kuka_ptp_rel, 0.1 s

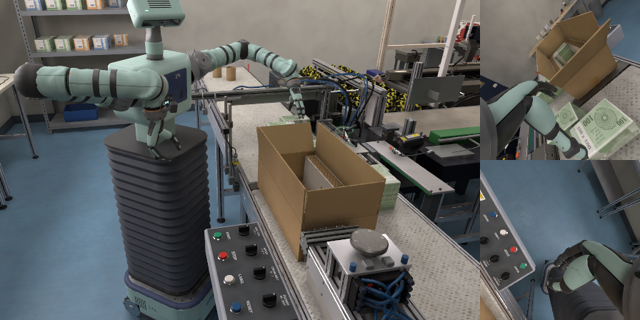R joints 63 111 -51 129 -98 98 -48, 338 -345 335, 37 53 -76, -44 -63 -65, 24, tips 12 21 104, 18 58 105, 3 58 105. L joints 42 94 -48 101 133 -51 -26, 455 381 242, 4 -4 -100, -70 71 -5, 81, tips 13 20 98, 18 -98 99, 4 -98 100. Torso joints 318. Base. Camera 929 -1069 780, -41 79 -46, 89 46 0

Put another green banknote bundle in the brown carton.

R: PTP_REL {A1 0.01, A2 0.06, A3 0.01, A4 0.06, A5 0.04, A6 -0.03, A7 0.02}
R: GRIP(24.2)
L: PTP_REL {A1 -1.91, A2 -1.79, A3 -0.49, A4 -0.75, A5 -1.78, A6 2.26, A7 -1.73}
L: GRIP(80.4)
